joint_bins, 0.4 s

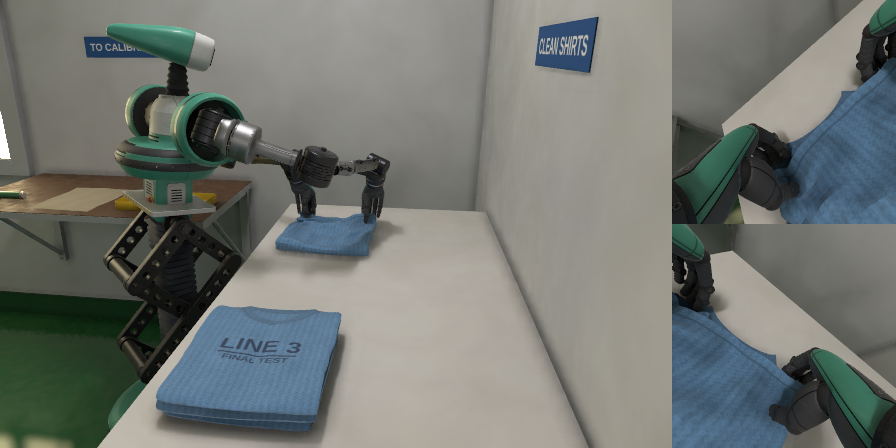R joints 70 43 -72 68 90 -62 -31, 581 -224 31, -18 -9 -98, 62 76 -18, 35, tips 16 24 125, 22 73 126, 4 74 125, -13 74 123, -29 74 110. L joints 62 8 -80 92 30 -102 113, 443 -73 30, -10 -18 -98, -80 -57 18, 34, tips 15 -22 125, 22 -72 127, 4 -71 126, -14 -73 123, -29 -74 111. Torso joints 264. Base. Camera -531 -1499 589, 58 75 -32, 79 -61 0

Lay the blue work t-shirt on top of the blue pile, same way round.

109 146 142 148 143 157 111 125 128 129 129 128 128 128 128 127 128 128 128 128 129 130 128 136 117 109 124 110 114 137 131 128 127 128 127 127 127 128 127 128 128 124 128 129 125 127 128 128 128 128
